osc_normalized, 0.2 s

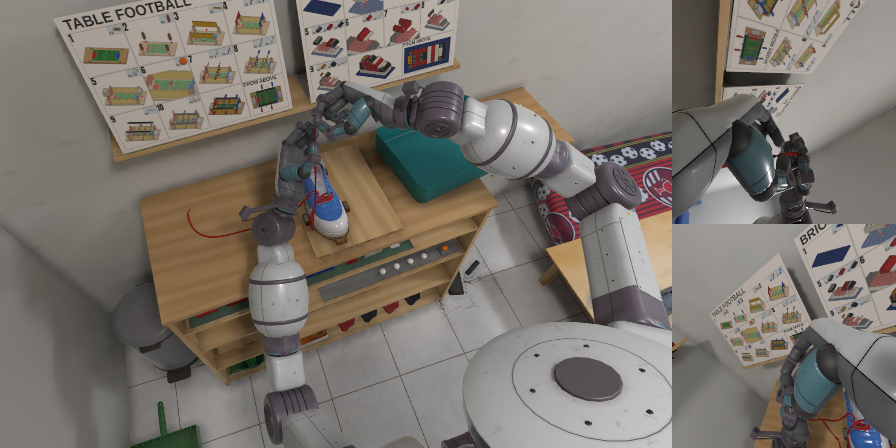R 790 72 1203, 0 91 -41, 100 0 0, 0, tips 24 50 134, 28 65 136, 9 56 78. L 796 68 1166, -25 -58 78, -96 25 -12, 7, tips 24 -39 133, 26 -78 135, 8 -54 93. Base. Camera 176 271 1826, 51 -20 -84, -37 -93 0

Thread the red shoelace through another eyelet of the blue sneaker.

[0.000, 0.000, 0.000, 0.000, 0.000, 0.000, 1.00, 0.000, 0.000, 0.000, 0.000, 0.000, 0.000, 0.000, 0.000, 0.000, -0.011, -0.005, 0.014, 0.000, 0.000, 0.000, 0.89, 0.000, 0.000, 0.000, 0.000, 0.000, 0.000, 0.000, 0.000, 0.000, 0.000, 0.000, 0.000]
